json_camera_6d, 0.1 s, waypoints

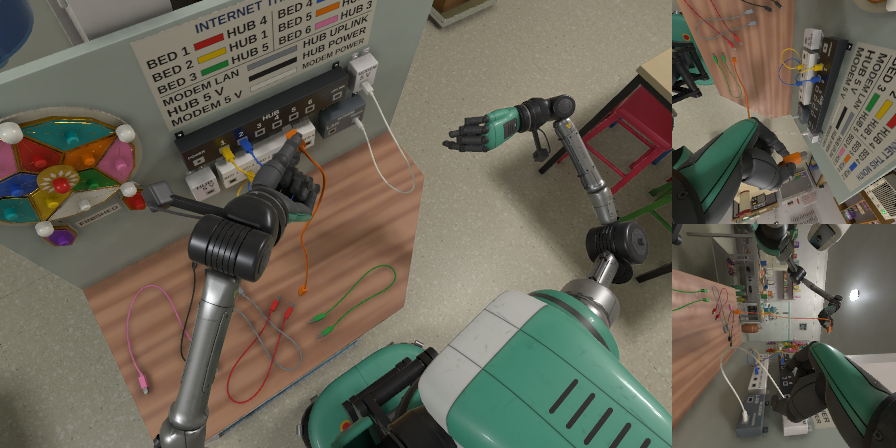R 256 -188 953, -86 -7 51, -46 56 -69, 17, tips 15 25 124, 15 70 125, 6 43 74, -10 40 66, -21 39 59. L -54 -105 593, 37 -84 40, 10 -39 -91, 1, tips 18 -36 124, 16 -58 126, 7 -46 62, -10 -44 56, -22 -42 51. Base. Camera 1099, 9 -39 -92
{"right": {"position": [0.256, -0.188, 0.953], "rotation": [0.239, 0.823, 0.516, -0.456, 0.564, -0.689], "gripper": 0.017, "thumb": [0.015, 0.025, 0.124], "index": [0.015, 0.070, 0.125], "middle": [0.006, 0.043, 0.074], "ring": [-0.010, 0.040, 0.066], "little": [-0.021, 0.039, 0.059]}, "left": {"position": [-0.054, -0.105, 0.593], "rotation": [-0.925, -0.376, 0.062, 0.099, -0.393, -0.914], "gripper": 0.001, "thumb": [0.018, -0.036, 0.124], "index": [0.016, -0.058, 0.126], "middle": [0.007, -0.046, 0.062], "ring": [-0.010, -0.044, 0.056], "little": [-0.022, -0.042, 0.051]}, "base": [0.000, 0.000, 0.000]}

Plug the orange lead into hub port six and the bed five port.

{"right": {"position": [0.255, -0.188, 0.952], "rotation": [0.232, 0.825, 0.515, -0.453, 0.560, -0.693], "gripper": 0.016, "thumb": [0.015, 0.024, 0.124], "index": [0.015, 0.070, 0.125], "middle": [0.006, 0.043, 0.074], "ring": [-0.010, 0.040, 0.066], "little": [-0.021, 0.039, 0.059]}, "left": {"position": [0.023, -0.119, 0.615], "rotation": [-0.924, -0.378, 0.064, 0.097, -0.393, -0.914], "gripper": 0.001, "thumb": [0.018, -0.048, 0.120], "index": [0.018, -0.044, 0.121], "middle": [0.007, -0.045, 0.063], "ring": [-0.011, -0.044, 0.055], "little": [-0.022, -0.041, 0.051]}, "base": [0.000, 0.000, 0.000]}
